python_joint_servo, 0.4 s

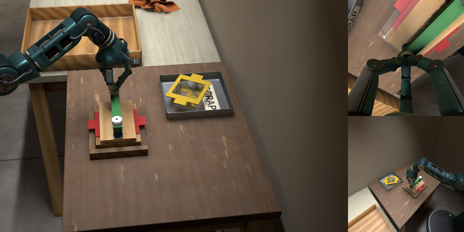R joints 7 24 91 -9 -76 -167, 569 -81 134, 1 0 -100, -93 36 -1, 0, tips 0 -9 150, 7 4 150, -7 4 150. Torso joints 796. Base. Camera -142 -1124 1061, 52 56 -64, 75 -66 2
arm.servo_j([0.130, 0.425, 1.584, -0.157, -1.318, -2.922])
arm.gripper.move(0.000)
arm.move_thumb(0.000, -0.009, 0.150)
arm.move_index(0.007, 0.004, 0.150)
arm.move_middle(-0.007, 0.004, 0.150)
torso.move(0.796)
base.move(0.000, 0.000, 0.000)

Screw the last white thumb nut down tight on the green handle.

arm.servo_j([0.032, 0.541, 1.360, -0.636, -1.589, -2.080])
arm.gripper.move(0.014)
arm.move_thumb(0.000, -0.016, 0.153)
arm.move_index(0.013, 0.008, 0.153)
arm.move_middle(-0.013, 0.008, 0.153)
